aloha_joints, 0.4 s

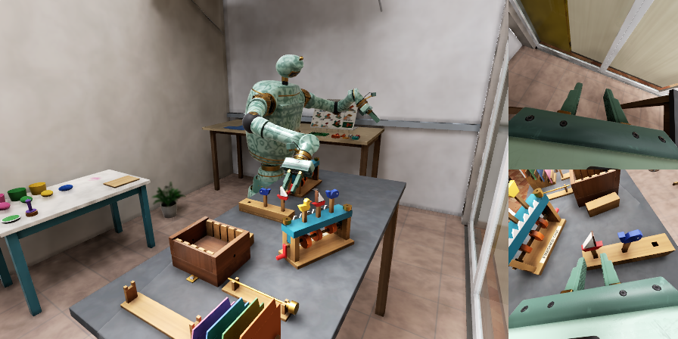R joints 84 67 -84 69 68 -100 -48, 526 -691 107, 1 -76 -65, -100 -1 0, 27. L joints 65 60 -42 123 78 -108 -88, 573 324 221, 69 11 -71, 18 -98 2, 40. Torso joints 235. Base. Camera 1010 -1554 503, -57 77 -31, 81 58 -4
[1.141, 1.048, -0.726, 2.155, 1.362, -1.877, -1.528, 0.37, 1.466, 1.161, -1.459, 1.205, 1.187, -1.749, -0.846, 0.25, 0.235, 0.000, 0.000, 0.000]

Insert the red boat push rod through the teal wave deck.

[1.141, 1.048, -0.726, 2.155, 1.362, -1.877, -1.527, 0.37, 1.404, 1.110, -1.472, 1.016, 1.105, -1.532, -0.963, 0.25, 0.234, 0.000, 0.000, 0.000]
